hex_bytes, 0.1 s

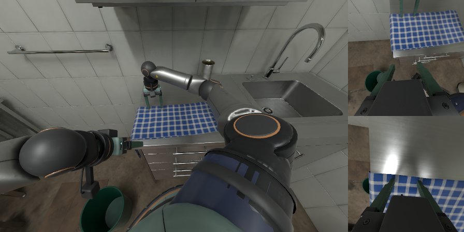R -112 472 499, 0 100 1, 99 0 11, 63. L -150 358 190, 10 86 50, 99 -12 2, 63. Head -48 48. Camera 1396, 0 74 67, 100 0 0

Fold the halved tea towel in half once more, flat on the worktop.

7FE80D800800800800368800800800800800800352800800
